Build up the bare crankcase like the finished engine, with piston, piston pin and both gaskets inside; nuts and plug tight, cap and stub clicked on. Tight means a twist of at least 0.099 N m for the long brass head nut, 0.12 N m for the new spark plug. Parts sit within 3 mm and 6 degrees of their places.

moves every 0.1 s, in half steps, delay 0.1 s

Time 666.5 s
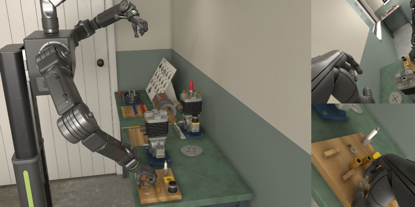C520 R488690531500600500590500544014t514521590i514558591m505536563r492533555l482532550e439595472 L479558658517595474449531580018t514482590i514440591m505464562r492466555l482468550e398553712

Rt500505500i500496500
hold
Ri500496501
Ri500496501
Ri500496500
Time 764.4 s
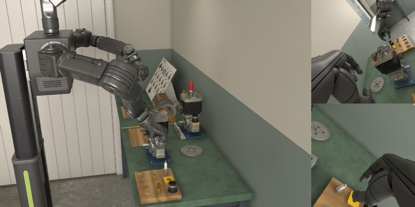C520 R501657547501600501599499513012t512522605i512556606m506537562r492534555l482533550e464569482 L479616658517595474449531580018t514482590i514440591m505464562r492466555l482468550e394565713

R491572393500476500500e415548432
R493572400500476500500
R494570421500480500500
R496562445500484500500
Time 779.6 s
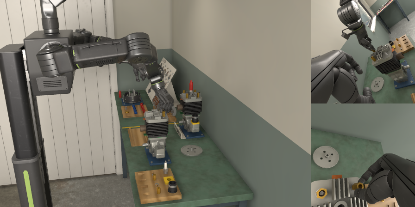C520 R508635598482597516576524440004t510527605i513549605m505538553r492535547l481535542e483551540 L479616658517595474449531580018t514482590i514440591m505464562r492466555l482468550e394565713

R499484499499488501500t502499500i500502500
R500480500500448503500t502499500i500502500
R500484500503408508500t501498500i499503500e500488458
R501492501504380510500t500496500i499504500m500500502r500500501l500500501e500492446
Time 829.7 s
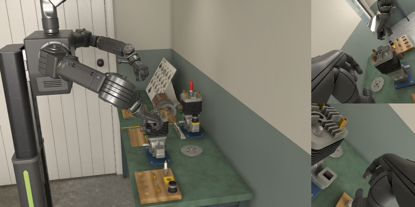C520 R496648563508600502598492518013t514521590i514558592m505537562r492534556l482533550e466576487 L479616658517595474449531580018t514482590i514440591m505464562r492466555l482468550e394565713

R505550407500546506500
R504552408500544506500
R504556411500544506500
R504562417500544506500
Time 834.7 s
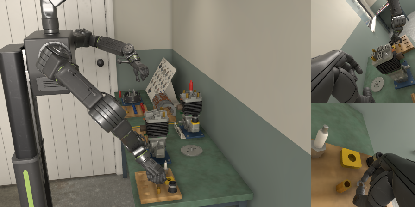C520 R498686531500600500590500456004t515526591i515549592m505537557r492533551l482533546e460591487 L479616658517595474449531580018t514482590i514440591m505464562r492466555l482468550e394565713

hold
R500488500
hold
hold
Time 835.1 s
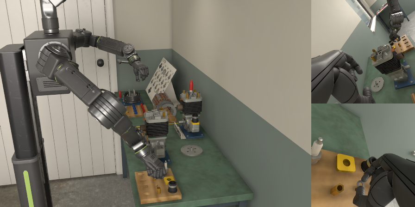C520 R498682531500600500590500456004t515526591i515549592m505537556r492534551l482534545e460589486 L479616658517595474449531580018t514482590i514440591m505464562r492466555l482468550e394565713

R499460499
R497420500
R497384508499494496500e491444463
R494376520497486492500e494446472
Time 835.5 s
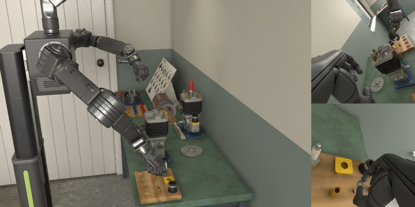C520 R498674531500600500590500456004t515526591i515549592m505537556r492534551l482534545e459584482 L479616658517595474449531580018t514482590i514440591m505464562r492466555l482468550e394565713

R493382541496480490500e506452486
R492394562497476489500t500504498i501496498e535440518
R490412586497474489500r500501499e585398571
R487424603496474487500t500505498i501495498m500500499l500501499e618366628
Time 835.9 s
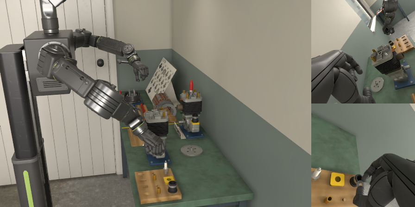C520 R497654539506600499594494466004t515526591i515549592m505537556r492534551l482534545e464573483 L479616658517595474449531580018t514482590i514440591m505464562r492466555l482468550e394565713

R487436612494474486500r499501498e615360674
R487446617493476484500m500501498e591376695
R486452622494476486500l500500499e560398695
R485456626496474487500r500500499e531422684
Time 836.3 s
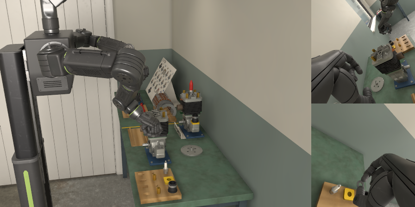C520 R495644559515599498597485482004t515526591i515549592m505537555r491535549l482535544e481552514 L479616658517595474449531580018t514482590i514440591m505464562r492466555l482468550e394565713

R483458627497474486500e512436664
R483460627499474487500e496452646
R486460627500474486500e486464627
R485462629500472486500e480472610
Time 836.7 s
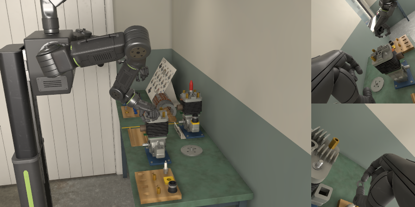C520 R493637581524597499597476497005t515526591i515549592m505538554r491535548l482534544e481542541 L479616658517595474449531580018t514482590i514440591m505464562r492466555l482468550e394565713

R485468629500472486500e478486602
R485480626503474486500e478500593
R486506602503478489500
R490536566503484492500
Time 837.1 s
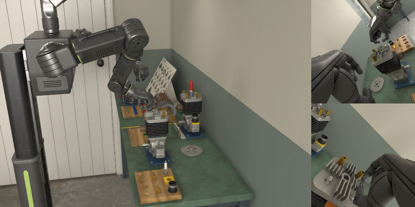C520 R491632604531595504594468512005t515526591i515549592m505538554r491535548l482534544e477541558 L479616658517595474449531580018t514482590i514440591m505464562r492466555l482468550e394565713

R496542533
R499528510
hold
hold
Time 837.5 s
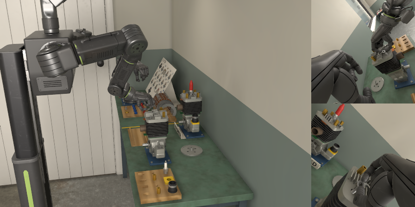C520 R490637611534594506592466517005t515526591i515549592m505538554r491535548l482534544e477547562 L479616658517595474449531580018t514482590i514440591m505464562r492466555l482468550e394565713

hold
hold
hold
hold
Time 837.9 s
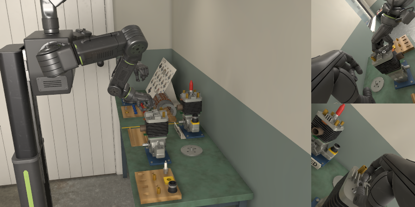C520 R490637611534594506592466517005t515526591i515549592m505538554r491535548l482534544e477547562 L479616658517595474449531580018t514482590i514440591m505464562r492466555l482468550e394565713

R500500494
hold
hold
R497498497
hold
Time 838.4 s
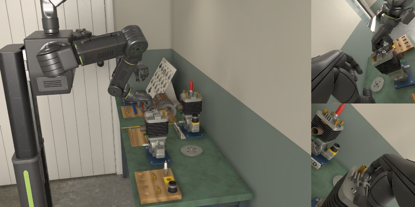C520 R490638610534594506592466517005t515526591i515549592m505538554r491535548l482534544e477547561 L479616658517595474449531580018t514482590i514440591m505464562r492466555l482468550e394565713

hold
R496500499
R493502499e496498510
R493504499e497502508
R497504497e496500510
R500504497e501504499
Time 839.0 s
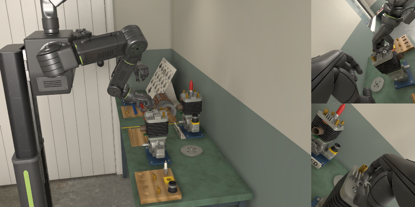C520 R489638610534594506592466517005t515526591i515549592m505538554r491535548l482534544e477547563 L479616658517595474449531580018t514482590i514440591m505464562r492466555l482468550e394565713

R504504496
hold
R504502496
R500502497
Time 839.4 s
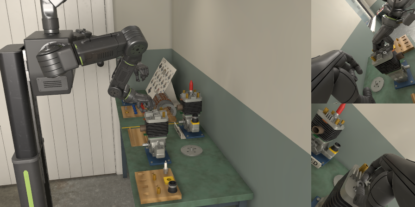C520 R490639610534594506592466517005t515526591i515549592m505538554r491535548l482534544e477548562 L479616658517595474449531580018t514482590i514440591m505464562r492466555l482468550e394565713

R497504497
hold
R499504499
hold
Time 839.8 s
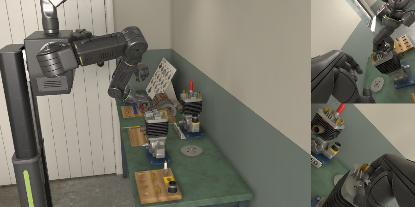C520 R490640610534594506592466517005t514526591i515549592m505538554r491535548l482534544e477548562 L479616658517595474449531580018t514482590i514440591m505464562r492466555l482468550e394565713

hold
hold
Rt501504499i501496498
Rt500501499i500499499
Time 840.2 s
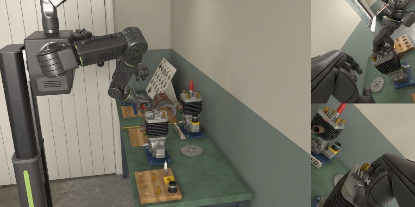C520 R490640610534594506592466517005t514526591i516549592m505538554r491535548l482534544e477549562 L479616658517595474449531580018t514482590i514440591m505464562r492466555l482468550e394565713

Rt500499500i500501500
Rt500498500i500502500
Rt500497500i500503500
Rt500497500i499505500m500499503r500500502l500500501
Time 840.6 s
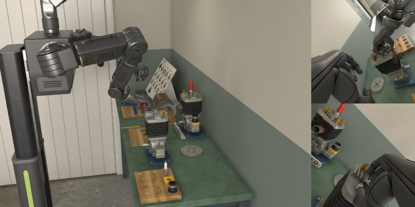C520 R490640610534594506592466517007t514524591i516551592m505538554r491535548l482534544e477549562 L479616658517595474449531580018t514482590i514440591m505464562r492466555l482468550e394565713

Rt500499500m500500505
Ri499503500m500500505r500499505l500499505
R499498496t500501500m500500505
R499492496r500500503l500500503
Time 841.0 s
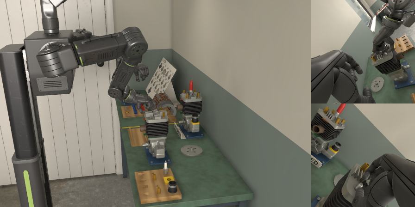C520 R490640610534594506592466517010t514524591i514555592m505537560r492534553l482533548e477549562 L479616658517595474449531580018t514482590i514440591m505464562r492466555l482468550e394565713

R497486497r500500502l500500501
R497472497m500500501l501500501
R497466497
R499470499r500500501
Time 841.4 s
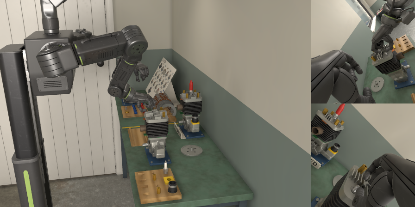C520 R490636610534594506592466517009t514524591i514555592m505537562r492534554l482533549e477546561 L479616658517595474449531580018t514482590i514440591m505464562r492466555l482468550e394565713

R499484499
Rr500499501l500499501
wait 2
Rt500499501i500501502
Rt500494507i498508508
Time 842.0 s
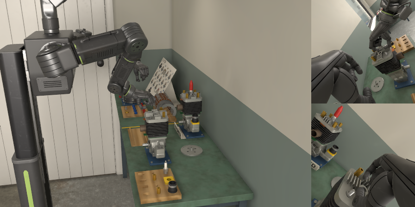C520 R490634610534594506592466517010t514524591i514555592m505537562r492534556l482532550e477544560 L479616658517595474449531580018t514482590i514440591m505464562r492466555l482468550e394565713

Rt500482513i498520513
Rt501473512i499527510
Rt499473506i500524504
Ri500515499
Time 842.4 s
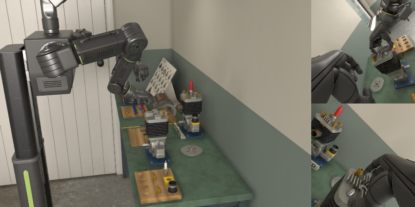C520 R490634610534594506592466517054t514495604i513586605m505537562r492534556l482532550e477544560 L479616658517595474449531580018t514482590i514440591m505464562r492466555l482468550e394565713

Rt498491499i500506499
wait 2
R500474483499492504500t500509501i500495501e508482463
R504454465499484510500t500511501i500489501e513462425
R507456436497472514500t500513501i500489501e521464374
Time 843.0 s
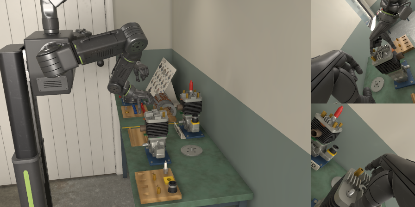C520 R490633609532594506593467519055t513494604i512586605m505537562r492534556l482532550e478542555 L479616658517595474449531580018t514482590i514440591m505464562r492466555l482468550e394565713

R510480414496464518500t499512500i500488500e520484342
R510504402493460521500t499512500i500487500e514508322
R510518400493458521500t500512500i500487500e498520323
R510526400492458520500t500511500i500488500e483528330
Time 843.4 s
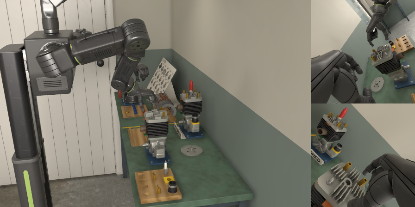C520 R492629595520598509590478539031t512509605i512570605m505537562r492534556l482532550e481541527 L479616658517595474449531580018t514482590i514440591m505464562r492466555l482468550e394565713

R510530400490456518500t500509500i500489500e469528342
R510530400489456517500t500508500i500495500e457524353
R510530400489456514500t500502500i500496500e452518376
R510530397490456513500t500501500i500499500e447516394
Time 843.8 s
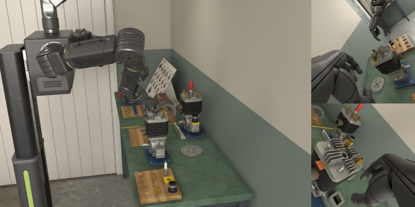C520 R494635578507600506578491562015t512520605i513559605m505537562r492534556l482532550e475545500 L479616658517595474449531580018t514482590i514440591m505464562r492466555l482468550e394565713

R510532397489456511500t501504499i501494499r500500499l500501499e448516408
R507532400490456510500t500502500i500499500r500501500l500501500e448522417
R507530405493456507500t500504499i500497499e449526427
R507528411493458504500t500499500i500502500e455528441
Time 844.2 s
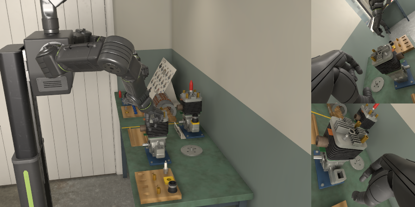C520 R495641560500600500559500581011t513522604i513556605m505537562r492534555l482533550e466549484 L479616658517595474449531580018t514482590i514440591m505464562r492466555l482468550e394565713

R508526415496462501500t500499500i500501500e459524451
R508526418496464501500r500499500e460536458
R508528412497460500500e449560449
R507532405499454501500e439580445 Le501506499
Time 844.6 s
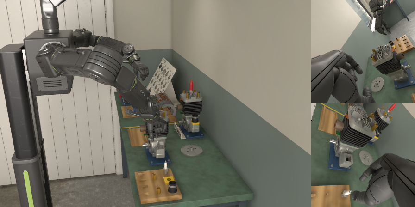C520 R497646545498600497540503592012t513522604i513557605m505537562r492534556l482533550e458555475 L479616658517595474449531580018t514482590i514440591m505464562r492466555l482468550e394565713

R504536397500450500500e442578456
R503544395503450500500e466558477
R504558402504450499500
R506570418504452499500
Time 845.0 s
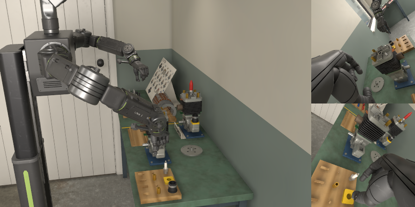C520 R499652528498600497513503599012t513522604i513557605m505537562r492533556l482533550e450567470 L479616658517595474449531580018t514482590i514440591m505464562r492466555l482468550e394565713

R506586438504454499500
R503596455504458499500
R500598475504470499500
R499588487
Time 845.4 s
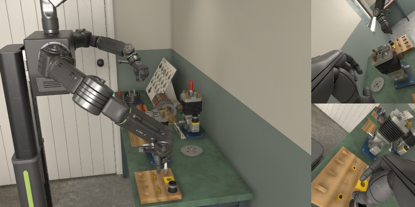C520 R500668517499600500486500599012t513522604i513557605m505537562r492533556l482533550e455577475 L479616658517595474449531580018t514482590i514440591m505464562r492466555l482468550e394565713

R497558497499496499500
hold
hold
hold
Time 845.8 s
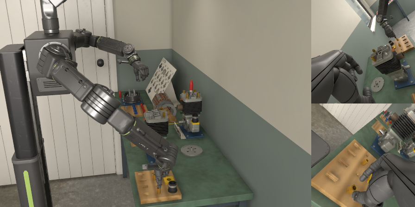C520 R500677516499600500482499598012t513522604i513557605m505537562r492533556l482533550e457582478 L479616658517595474449531580018t514482590i514440591m505464562r492466555l482468550e394565713

hold
hold
hold
R499498501
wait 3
R499506501500502500500
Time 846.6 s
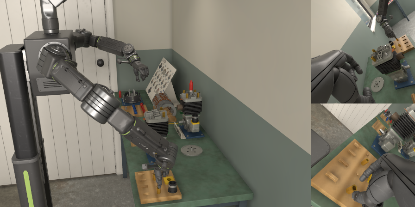C520 R500677516499600500482500598012t513522604i513557605m505537562r492533556l482533550e457582478 L479616658517595474449531580018t514482590i514440591m505464562r492466555l482468550e394565713

R499514501
R499518501
R499520501
R497520500
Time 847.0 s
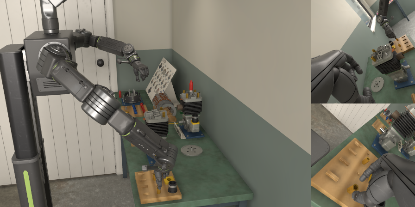C520 R500679517499600500483500599012t513522604i513557605m505537562r492533556l482533550e457584480 L479616658517595474449531580018t514482590i514440591m505464562r492466555l482468550e394565713

R497518500
R497514500
hold
R499504501
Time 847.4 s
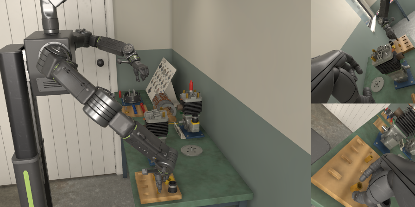C520 R500683517499600500483500599012t513522604i513557605m505537562r492533556l482533550e458586481 L479616658517595474449531580018t514482590i514440591m505464562r492466555l482468550e394565713

R500500500
hold
Rt500503500i499499500
Rt500505500i500497500
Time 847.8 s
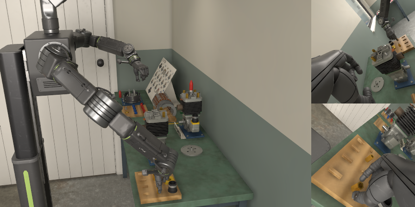C520 R500683517499600500483500599012t513522604i513557605m505537562r492533556l482533550e458586481 L479616658517595474449531580018t514482590i514440591m505464562r492466555l482468550e394565713

hold
Rt500504500i500496500
Rt500504500
Rt500504500i500497500
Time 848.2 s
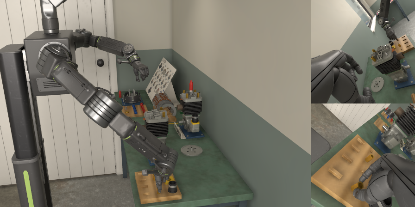C520 R500683517499600500483500599005t513527604i513553605m505537562r492533556l482533550e458586481 L479616658517595474449531580018t514482590i514440591m505464562r492466555l482468550e394565713

Rt500504500i500496500
Rt500499500
Rt500503499i500498499
Rt501508497i501495498m500500498r500501498l501500498
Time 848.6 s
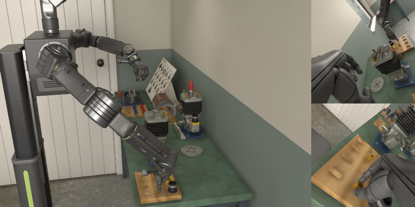C520 R500683517499600500483500599004t513527605i513551605m505537562r492533556l482533550e458586481 L479616658517595474449531580018t514482590i514440591m505464562r492466555l482468550e394565713

R497498500t501510497i501495498m500500497r500500497
R497492500
R497484500t500507498i501494498m500500497r500500498l500500498
R497474500r500500498l500500498
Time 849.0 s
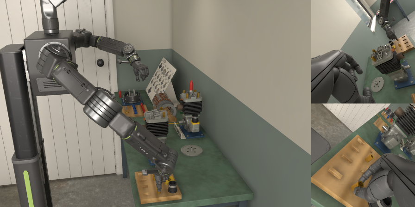C520 R500682517499600500483500599002t513530604i513551605m505537559r492534553l482533548e458586481 L479616658517595474449531580018t514482590i514440591m505464562r492466555l482468550e394565713

R497468500m500500497r500500498
R499462499r500500498l500500498
R500462500
R499472501m500500498r500501498l500501498
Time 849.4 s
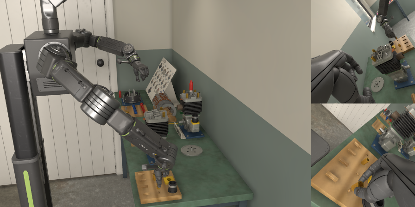C520 R500676517499600500483500599002t512530604i513551605m505537556r492533551l482533546e456582478 L479616658517595474449531580018t514482590i514440591m505464562r492466555l482468550e394565713

hold
hold
hold
R496480530500490500500t501506498r500501499
R493462561500480500500
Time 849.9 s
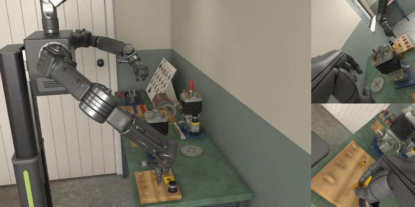C520 R500675517499600500483500599002t512530604i513551605m505537555r492534549l482534544e456581477 L479616658517595474449531580018t514482590i514440591m505464562r492466555l482468550e394565713

R489442591501470501500
R489436602501464501500
R489432608501462501500
R490432609501462501500
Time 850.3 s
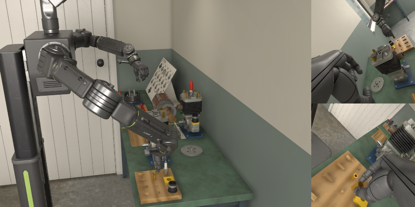C520 R499665532499600500466500594002t513530604i513551605m505537555r492535548l482534544e461577480 L479616658517595474449531580018t514482590i514440591m505464562r492466555l482468550e394565713

R487432609501462501500e545478545
R487432609501462501500e552474555
R487432609501462501500
R489434608501462501500
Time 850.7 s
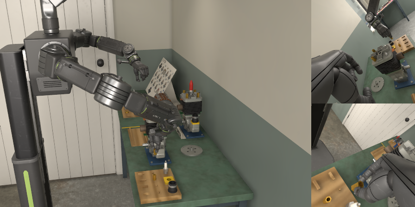C520 R497654551498600500445499584002t513530604i513551605m505537555r492535548l482534544e469573489 L479616658517595474449531580018t514482590i514440591m505464562r492466555l482468550e394565713

R489432608501462501500
R489432608501462501500e547480581
R489432608501464501500e545476588
R489434608501464501500e543476596
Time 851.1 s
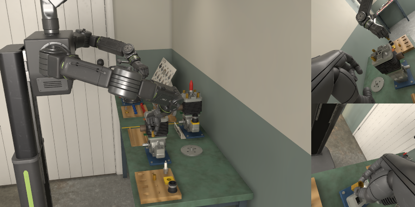C520 R495642570497600500428498569002t513530604i513551605m505537555r492535548l482534544e477569502 L479616658517595474449531580018t514482590i514440591m505464562r492466555l482468550e394565713

R489438608501464501500e538478603
R489444605501464501500
R490466589501470501500
R492488568500478500500
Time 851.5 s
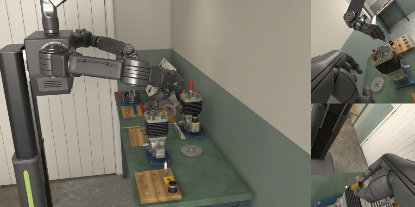C520 R493632589496600500414497551002t513530604i513551605m505537555r492535548l482534544e483566520 L479616658517595474449531580018t514482590i514440591m505464562r492466555l482468550e394565713

R493500538
R496502516
hold
hold
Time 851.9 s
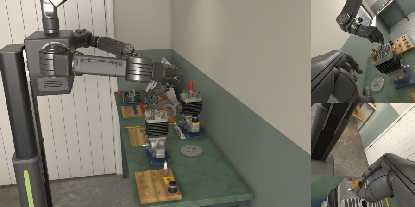C520 R492631596497600499411497545002t513530604i513551605m505537555r492535548l482534544e483567526 L479616658517595474449531580018t514482590i514440591m505464562r492466555l482468550e394565713

hold
hold
hold
R499500496
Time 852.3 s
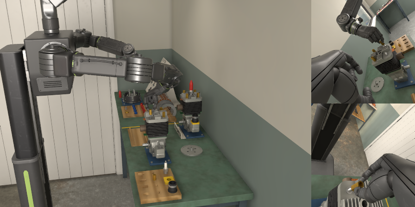C520 R492631596497600499411497545002t513530604i513551605m505537555r492535548l482534544e483567526 L479616658517595474449531580018t514482590i514440591m505464562r492466555l482468550e394565713

R497500494
hold
hold
Rt502506498
